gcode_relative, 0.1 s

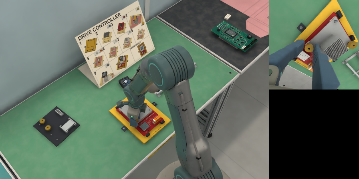R 456 -81 50, 6 -9 -99, 55 -83 11, 31. Base. Camera -120 407 1273, 46 -38 -80, -63 -78 1

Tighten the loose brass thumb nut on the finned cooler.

G91 G1 X1.9 Y2.6 Z0.0 A-0.3 B-0.3 C11.4 S31.2
